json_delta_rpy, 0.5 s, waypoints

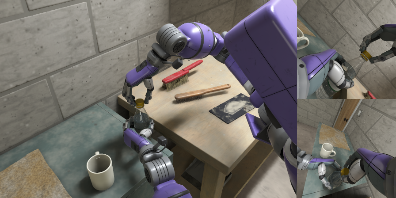R 486 -269 1103, 1 0 -100, 97 24 1, 25, tips 15 27 125, 21 67 126, 4 67 125, -12 66 122. L 486 -277 1009, -17 -98 -11, -98 17 -4, 44, tips 16 -14 124, 21 -73 125, 4 -73 125, -13 -74 121. Camera 395 368 1585, 8 -80 -59, -100 -7 -4

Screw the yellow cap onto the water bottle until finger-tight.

{"right": {"position": {"x": 2.0, "y": 0.0, "z": -0.6}, "rotation": {"roll": 0.0, "pitch": 0.6, "yaw": -38.1}, "grip": 0.06, "thumb": {"thumb_x": 2.9, "thumb_y": 29.9, "thumb_z": -11.2}, "index": {"index_x": -0.9, "index_y": -16.3, "index_z": -5.0}, "middle": {"middle_x": 0.5, "middle_y": -8.5, "middle_z": -3.0}, "ring": {"ring_x": 0.0, "ring_y": -5.0, "ring_z": 0.0}}, "left": {"position": {"x": -0.1, "y": -0.1, "z": 0.0}, "grip": 0.30, "thumb": {"thumb_x": 1.1, "thumb_y": -28.3, "thumb_z": -6.1}, "index": {"index_x": -0.3, "index_y": 14.5, "index_z": -3.2}, "middle": {"middle_x": 0.7, "middle_y": 8.3, "middle_z": -2.1}, "ring": {"ring_x": 0.3, "ring_y": 3.8, "ring_z": -0.8}}}
